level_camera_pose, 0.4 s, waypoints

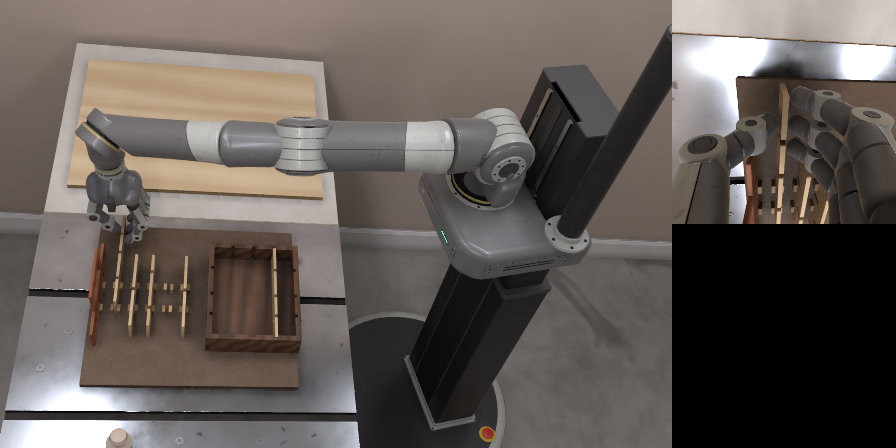R -242 1455 1161, 9 100 0, 99 -9 7, 9, tips 0 -17 176, 30 15 178, 0 15 178, -30 15 178. Base. Camera 2384, 12 76 64, 99 -16 0
R439864540509600500599491507009t500500500i500500500m500500500r500500500 B500500500

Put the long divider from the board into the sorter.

R440862540509600500599491507011t500499500i500501500m500501500r500501500
